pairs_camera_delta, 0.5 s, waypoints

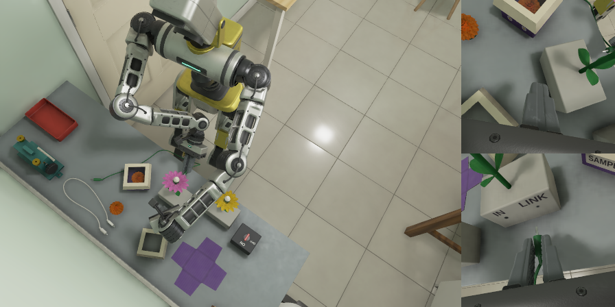R -178 63 1355, -28 90 35, -82 -41 40, 11. L -247 208 1220, -31 -15 94, 89 -38 23, 0. Base. Camera 1338, 7 -40 -91

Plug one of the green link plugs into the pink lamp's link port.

R: position x=-12 y=+20 z=+6 rotation rx=+0.1 ry=+0.2 rz=+0.1 grip=-10 | L: position x=+0 y=+0 z=+0 rotation rx=+0.1 ry=+0.1 rz=+0.0 | base forward=+0 left=+0 turn_left=+0.0
